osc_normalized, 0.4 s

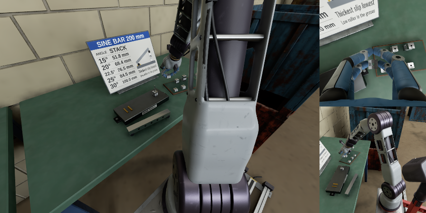R 778 -374 128, 52 -22 -83, -37 -93 1, 0, tips 18 -6 146, 18 7 146, -18 19 146, -18 -18 146. Camera 285 134 480, 55 -50 -67, -67 -74 0

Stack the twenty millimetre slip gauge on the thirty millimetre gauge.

[-0.080, 0.572, 0.079, -0.008, 0.002, 0.421, 1.00, 0.000, 0.000, 0.000, 0.000, 0.000, 0.000, 0.000, 0.000, 0.000, 0.000, 0.000, 0.000]
